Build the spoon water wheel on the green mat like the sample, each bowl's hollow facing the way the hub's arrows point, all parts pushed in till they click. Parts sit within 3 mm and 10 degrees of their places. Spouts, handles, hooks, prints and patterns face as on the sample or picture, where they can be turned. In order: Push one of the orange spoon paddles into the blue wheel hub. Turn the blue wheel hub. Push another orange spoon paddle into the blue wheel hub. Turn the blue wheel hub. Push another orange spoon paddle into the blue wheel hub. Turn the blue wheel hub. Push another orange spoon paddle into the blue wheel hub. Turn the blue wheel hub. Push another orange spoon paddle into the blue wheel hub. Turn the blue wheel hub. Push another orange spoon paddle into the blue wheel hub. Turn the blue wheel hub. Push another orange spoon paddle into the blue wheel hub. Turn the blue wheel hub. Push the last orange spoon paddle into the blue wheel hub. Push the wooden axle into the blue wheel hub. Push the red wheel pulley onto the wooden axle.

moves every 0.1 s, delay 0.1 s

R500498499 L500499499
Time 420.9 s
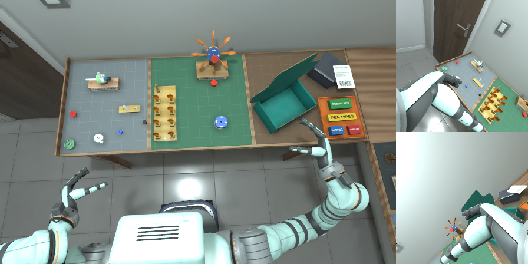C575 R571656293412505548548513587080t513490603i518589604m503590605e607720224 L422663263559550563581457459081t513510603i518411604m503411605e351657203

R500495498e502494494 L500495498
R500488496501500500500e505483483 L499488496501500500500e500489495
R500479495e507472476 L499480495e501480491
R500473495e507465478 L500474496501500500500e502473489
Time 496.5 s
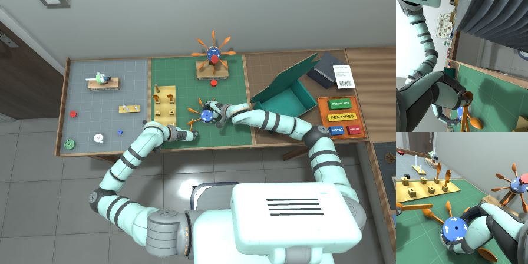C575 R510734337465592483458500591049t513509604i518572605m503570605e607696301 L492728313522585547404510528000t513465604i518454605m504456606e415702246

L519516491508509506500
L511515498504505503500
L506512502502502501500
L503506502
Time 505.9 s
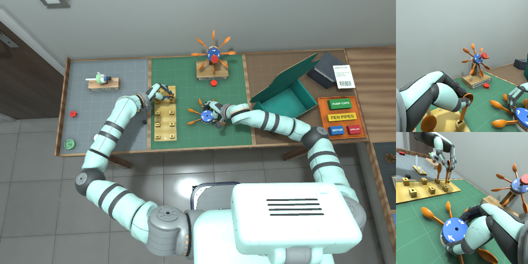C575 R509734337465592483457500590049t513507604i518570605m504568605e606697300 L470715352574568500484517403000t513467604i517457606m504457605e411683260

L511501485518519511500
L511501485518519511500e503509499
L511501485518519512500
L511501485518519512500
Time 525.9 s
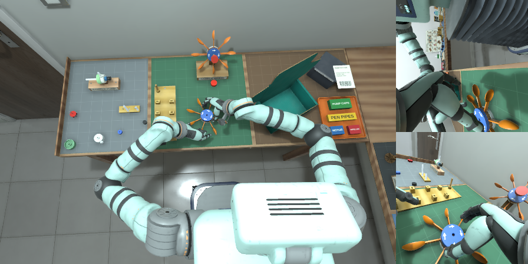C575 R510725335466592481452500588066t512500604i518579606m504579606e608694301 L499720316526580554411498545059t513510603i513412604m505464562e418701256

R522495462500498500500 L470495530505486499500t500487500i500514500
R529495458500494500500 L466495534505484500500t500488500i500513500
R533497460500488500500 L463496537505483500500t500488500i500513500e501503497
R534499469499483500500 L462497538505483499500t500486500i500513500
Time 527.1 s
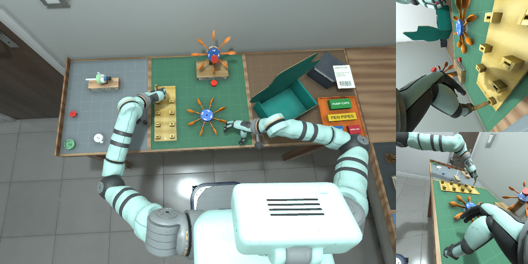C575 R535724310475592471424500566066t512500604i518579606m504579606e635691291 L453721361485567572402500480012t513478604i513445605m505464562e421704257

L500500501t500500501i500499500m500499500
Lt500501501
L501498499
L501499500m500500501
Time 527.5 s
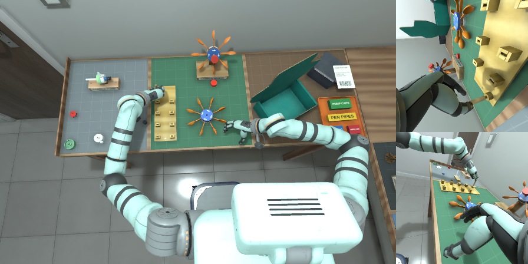C575 R535724310475592471424500566066t512500604i518579606m504579606e635691291 L452722363484567573402500478010t513477605i513445605m505463561e422704258

L500503504
L499508508t500496500i500501501
L498509509t500494500i500503501
L498508508i500504500
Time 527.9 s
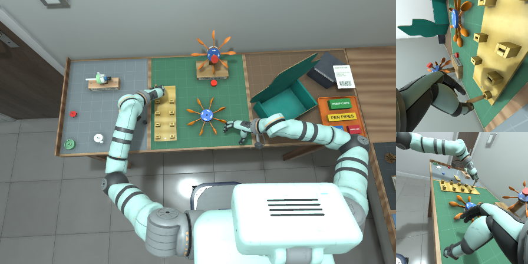C575 R535724310475592471424500566066t512500604i518579606m504579606e635691291 L452724366484567573402500478011t513477605i513443605m505463562e424705260

L500504505t500494500i500506500
Lt500495500i500507500
Lt499495500
Lt500495500i501507500
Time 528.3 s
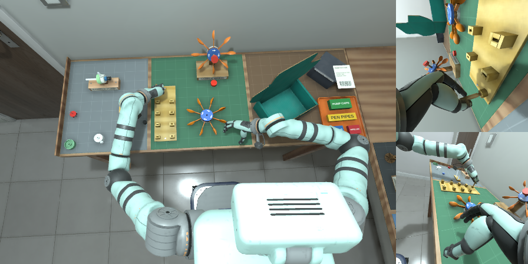C575 R535724310475592471424500566066t512500604i518579606m504579606e635691291 L451727368484567573402500478001t513470605i513449606m505463562e426706262

Lt500497499i501504499
Lt501493497i502508497m500500498
Lt501492497i501509496m500500497
L500497499i501506497
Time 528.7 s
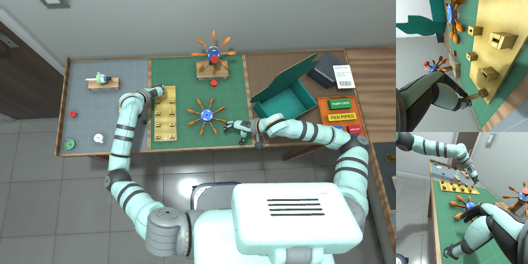C575 R535724310475592471424500566066t512500604i518579606m504579606e635691291 L451727368484567573402500478000t513470605i514453607m505463562e425706262

L500490499m500500497
L502482498t501492497m500500497
L509477494e497496502
L519475488500502501500e497497500
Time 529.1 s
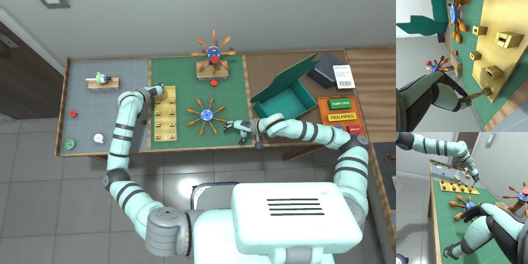C575 R535724310475592471424500566066t512500604i518579606m504579606e635691291 L451723368484567573402500478000t513469605i514452606m505463558e424704262

L533481480500505500500m500500497
L545488473500506500500
L549492470500507500500
L550494470500507500500
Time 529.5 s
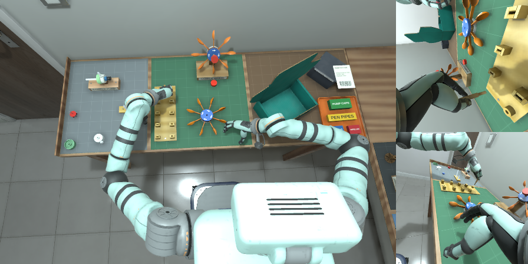C575 R535724310475592471424500566066t512500604i518579606m504579606e635691291 L465716360487567573401499483000t513469604i514452606m505463555e423704261

L550496470500507499500e510510501
L550497470500507499500e513512503
L550498470500507500500e515512505
L548500471499507500500e517512506
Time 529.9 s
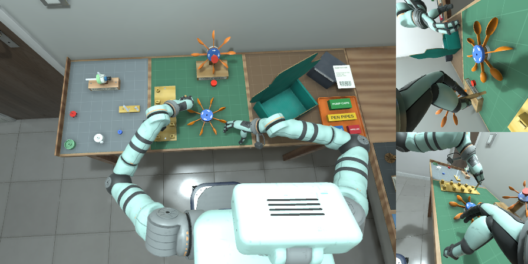C575 R535724310475592471424500566066t512500604i518579606m504579606e635691291 L488714347495566575400500493000t513469604i514452606m505463555e426708260

L542502475499506499500
L533505480500505499500
L519509487500503500500
L508511494500502500500
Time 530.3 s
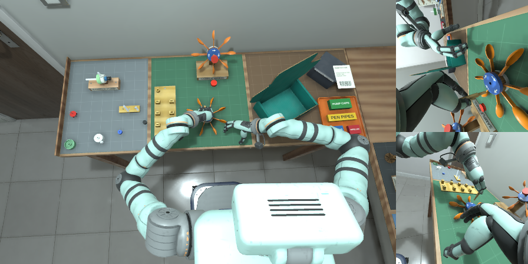C575 R535724310475592471424500566066t512500604i518579606m504579606e635691291 L506716337501567574400500502000t513469604i514452606m505463555e433713262

L502507498
hold
hold
hold
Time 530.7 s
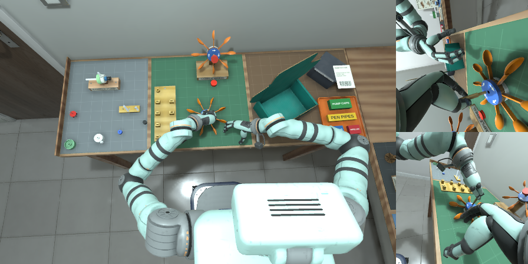C575 R535724310475592471424500566066t512500604i518579606m504579606e635691291 L508719335503567574400500504000t513469604i514452606m505463555e434715260

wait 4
L498500501501500497500
L497502502502500494500
L498504501502500496500
L500504499
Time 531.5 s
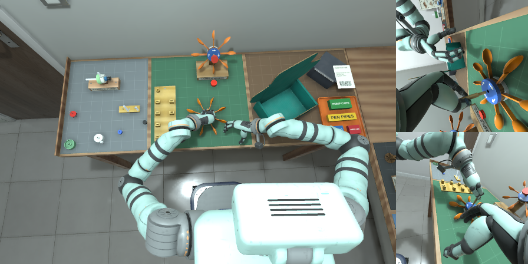C575 R535724310475592471424500566066t512500604i518579606m504579606e635691291 L508720336506566575400504504000t513469604i514452606m505463555e434716258

L501504499t502493498m500499499
L501503499
L500501499
hold
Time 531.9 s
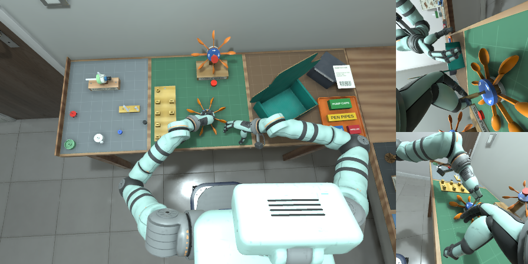C575 R535724310475592471424500566066t512500604i518579606m504579606e635691291 L508722336506565576400505504000t514469604i514452606m505462554e434717257

hold
hold
L500501499
L500503499
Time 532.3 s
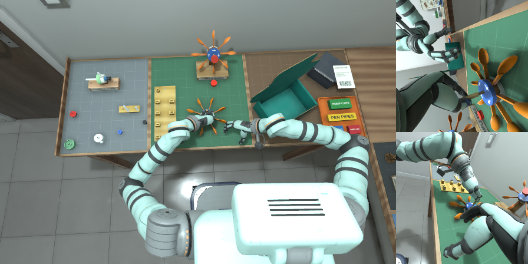C575 R535724310475592471424500566066t512500604i518579606m504579606e635691291 L508722336506565576400505504000t514469604i514452606m505462554e434717256

L501504499
L501504499
L500504499
L499504499t501495498i500505498
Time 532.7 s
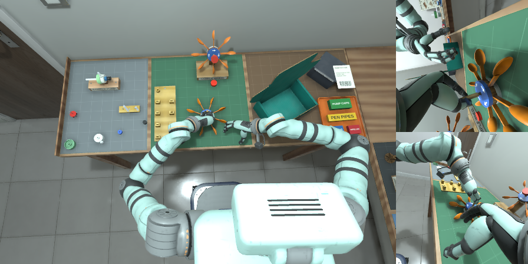C575 R535724310475592471424500566066t512500604i518579606m504579606e635691291 L508725336506565576400505504000t514469604i514452606m505462554e435718256

Lt500498500i500502500
Lt500501500i500499500
Lt500501500i500499500
Lt500502500i500498500
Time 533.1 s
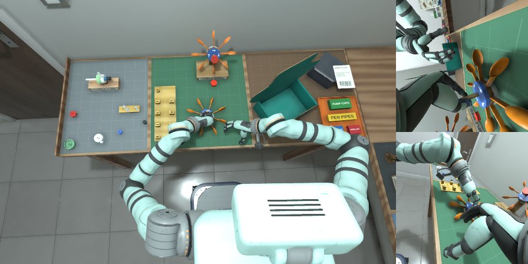C575 R535724310475592471424500566066t512500604i518579606m504579606e635691291 L508726336506565576400505504001t513470605i513451606m505462554e435718255

Lt500503500i500498500
Lt501506500i500494500m500500501
Lt500507500i500494500m500501504
Lm500500504
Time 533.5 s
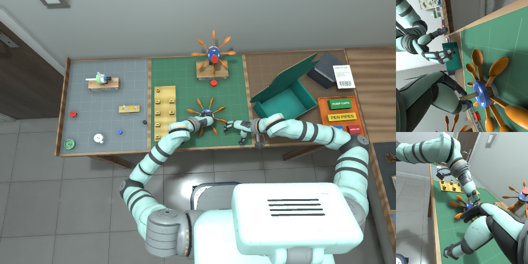C575 R535724310475592471424500566066t512500604i518579606m504579606e635691291 L507726336506565576400505504007t514474605i513447606m505462554e435718255

Lt499503500m500501506
Li499499499
hold
Lm500500502
Lm500500502
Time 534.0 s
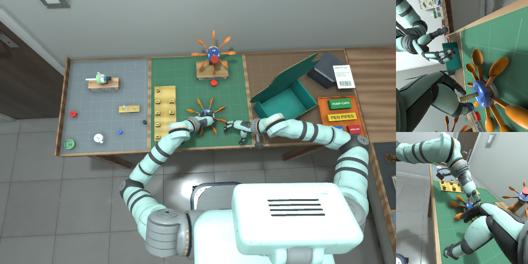C575 R535724310475592471424500566066t512500604i518579606m504579606e635691291 L507726336506565576400505504012t513478605i513443605m505463561e435718255

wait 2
L501498498
L500493492e500502497
L499487489
L502482505499503501500
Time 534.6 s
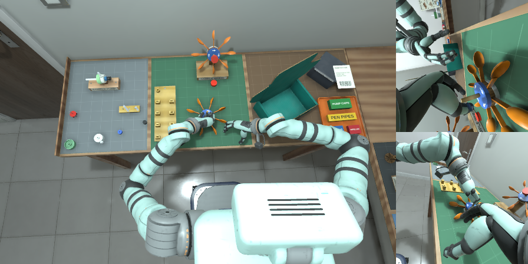C575 R535724310475592471424500566066t512500604i518579606m504579606e635691291 L507724334506565576400505504012t513478605i513443605m505464562e435719254

L506482525497507502500t500503500i500497500
L508494540496508502500t500509500i500492500e510480542
L509507548496509502500t500512500i500489500e519485539
L510515548496509503500e525486538
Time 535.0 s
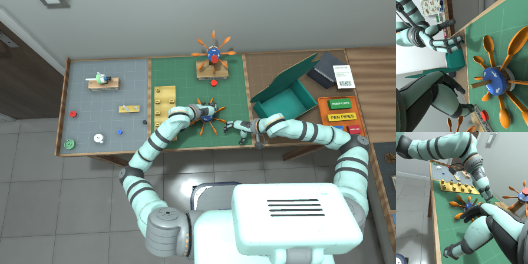C575 R535724310475592471424500566066t512500604i518579606m504579606e635691291 L510721347512569572401503514019t513482605i513438605m505463562e436712267

L509517547496509503500e530485536
L508517543497508502500
L507516538498506502500
L506515527499504502500
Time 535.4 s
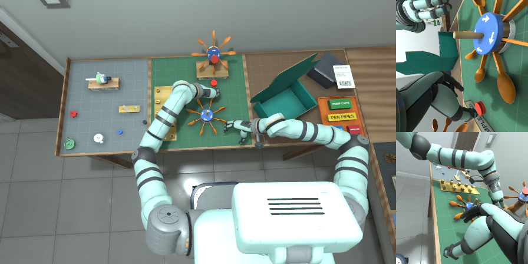C575 R535724310475592471424500566066t512500604i518579606m504579606e635691291 L514729368519573565404501527029t513490605i513432605m505463562e448705283

L505512516499502501500
L503506506
hold
hold
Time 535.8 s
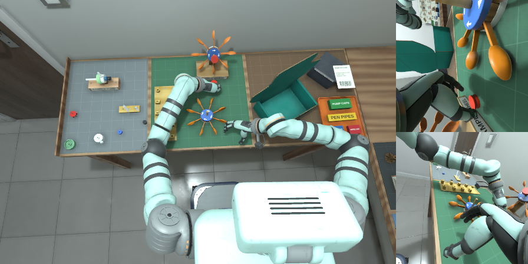C575 R535724310475592471424500566066t512500604i518579606m504579606e635691291 L516734374520575564405500530030t513490605i513432605m505463562e457702289

hold
L501504504
L502509508t500496500i500503500
L503509508t500493500i500505500
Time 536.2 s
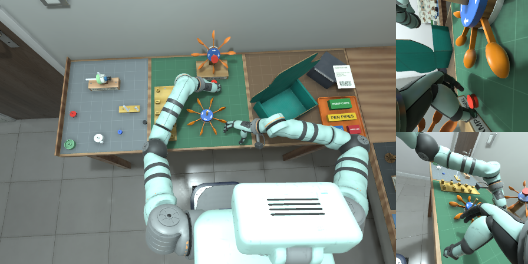C575 R535724310475592471424500566066t512500604i518579606m504579606e635691291 L516735376520575564404500530030t513490605i513432605m505463562e458702289

L503508506i500505500
L501504503t500495500i500505500
Lt500496500i500504500
Lt500496500i500504500
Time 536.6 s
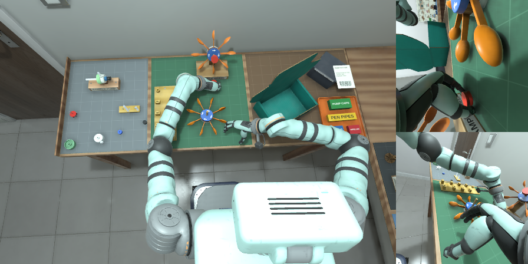C575 R535724310475592471424500566066t512500604i518579606m504579606e635691291 L517739379520575564404500530020t512484605i513438605m505463562e463701291

Lt500496500i500504500
L500499499t500495500i500504500
Lt501495500i500504500
Lt501497500i500502500
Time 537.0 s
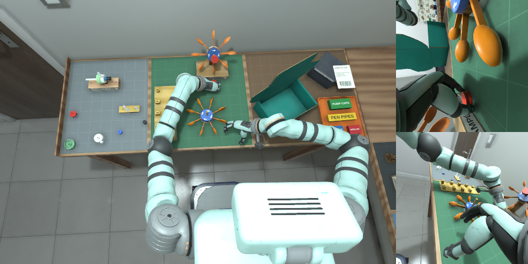C575 R535724310475592471424500566066t512500604i518579606m504579606e635691291 L517739379520574564404500529015t512480605i513441605m505463562e463701291

L500498499t501496499i501504499m500500499
L500492499t501493498i501507498m500500497
L499484497501500500500t501495499i501504499
L498477491m500500497
L496474482i500504500m500500497
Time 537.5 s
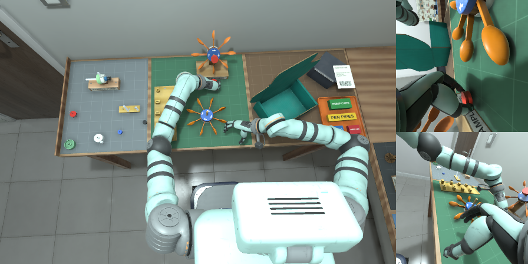C575 R535724310475592471424500566066t512500604i518579606m504579606e635691291 L517736379519574564404499529013t512479605i513442605m505463560e461701291

L493473469
L491475457
L490476452t500495499i500506499
L489476451t500494499m500500499
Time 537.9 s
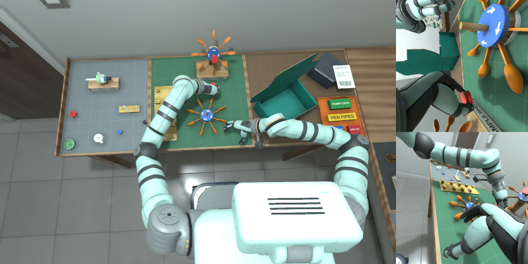C575 R535724310475592471424500566066t512500604i518579606m504579606e635691291 L514725366519574565404499529013t513479605i513442606m505463557e448703285

L490478452t500493498i501508498
L491482453t500492498m500499498
L492490461
L494498471
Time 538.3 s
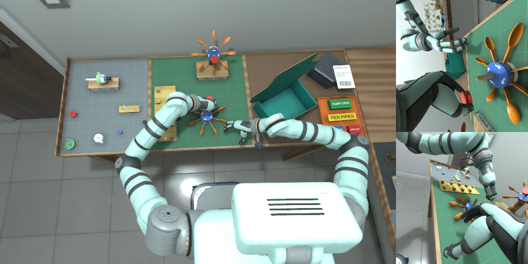C575 R535724310475592471424500566066t512500604i518579606m504579606e635691291 L510716345519574565404499529013t512479604i513443605m505463556e433703274

L496505483m500500499
L498509492t501493499i501506499
L500506497t501495499i501505499
Lm500500501
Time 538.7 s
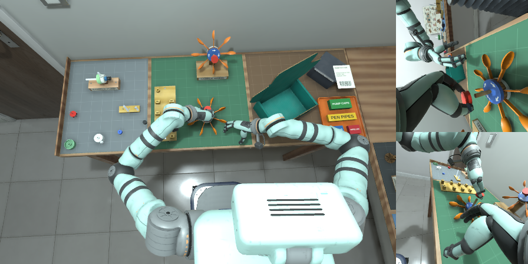C575 R535724310475592471424500566066t512500604i518579606m504579606e635691291 L508718336519574565404499529013t512478604i513443605m505463555e428704268

Li500505499m500500502
hold
L500499499
L499501500498500498500
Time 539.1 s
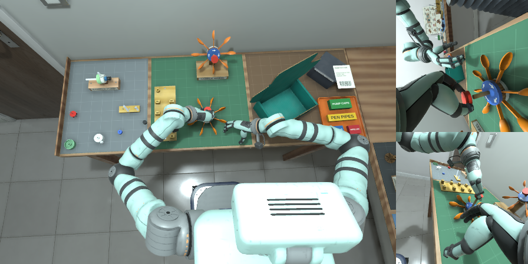C575 R535724310475592471424500566066t512500604i518579606m504579606e635691291 L508718336520574564404500529014t512479605i513442605m505463556e428704268

L499503501497500496500
L500504500499500497500
L500503499
L500503499
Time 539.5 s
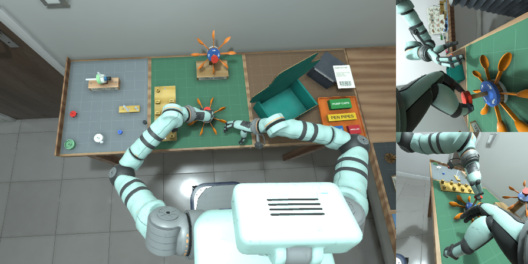C575 R535724310475592471424500566066t512500604i518579606m504579606e635691291 L508720336522575562405504529014t512479605i513442605m505463556e429706267

L500504499
hold
hold
hold
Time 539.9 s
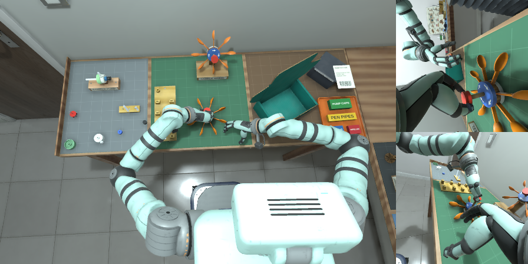C575 R535724310475592471424500566066t512500604i518579606m504579606e635691291 L507722336522575563404504529014t512479605i513442605m505463556e429706266

L501500499
L501501499t500496499i500504499
Lt500499500i500501500
Lt500501500i500499500
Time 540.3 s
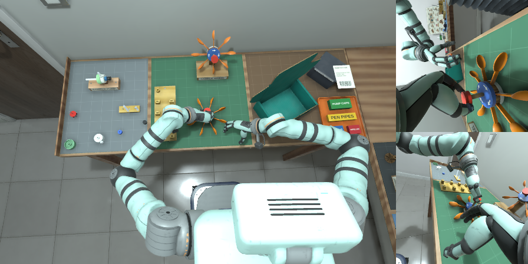C575 R535724310475592471424500566066t512500604i518579606m504579606e635691291 L508723336522575563404504529014t512479604i512442605m505463556e429707266

Lt500501500i500499500
Lt500502500i500498500
Lt500503500i500498500
Lt500505500i500495500m500500501
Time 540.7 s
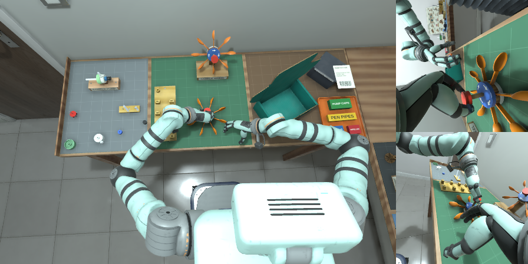C575 R535724310475592471424500566066t512500604i518579606m504579606e635691291 L508723336522575563404504529017t512481605i512440605m505463557e429707266

Lm500501503
Lm500501504
Lm500500504
Lm500500503
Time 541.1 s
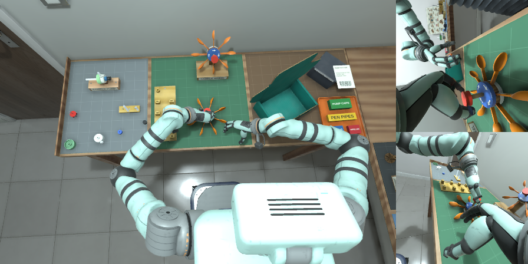C575 R535724310475592471424500566066t512500604i518579606m504579606e635691291 L508723336522575563404504529023t512485605i512436605m505464560e429707266

hold
Lt501500500
L500495499e502501501
L500490498t500497500i500503500e501499502
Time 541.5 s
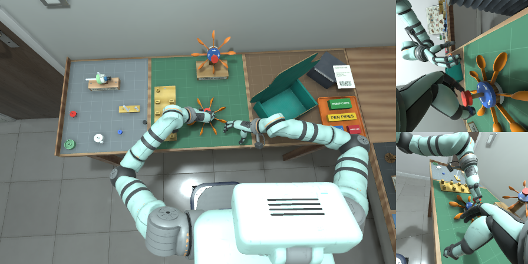C575 R535724310475592471424500566066t512500604i518579606m504579606e635691291 L508722336522575563404504529023t512485605i512436605m505464562e429707266

L499488497t500495500i500506500
L498490497t500495500
L499494498t500495500i500506500
Lt500495500i500506500
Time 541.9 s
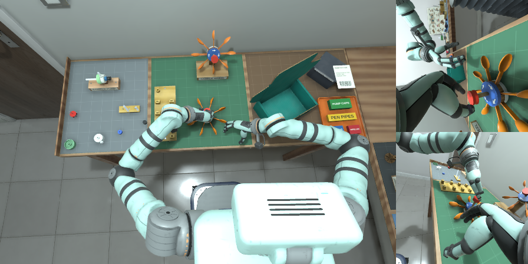C575 R535724310475592471424500566066t512500604i518579606m504579606e635691291 L507719336522575563404504529016t513481605i513441606m505464562e428706266

Lt500495500i500506500
Lt500495500i500506500
Lt500495500i501506500
Lt500495500i501506500
